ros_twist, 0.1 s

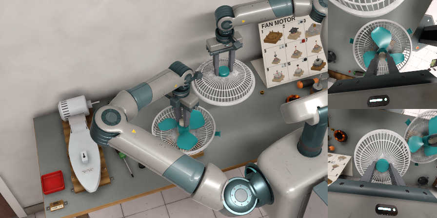R 596 -72 264, 0 0 -100, 20 98 0, 48. L 519 165 183, 0 1 -100, -95 -31 0, 29. Base. Camera -420 647 1502, 60 -26 -76, -48 -87 -8

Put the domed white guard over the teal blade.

right_twist: {linear: {x: -0.008, y: 0.002, z: 0.009}, angular: {x: 0.00, y: 0.00, z: 0.00}}
right_gripper: {position: 0.038}
left_twist: {linear: {x: 0.000, y: 0.000, z: 0.000}, angular: {x: -0.02, y: -0.01, z: -2.02}}
left_gripper: {position: 0.000}
cmd_vel: {linear: {x: 0.000, y: 0.000}, angular: {z: 0.00}}
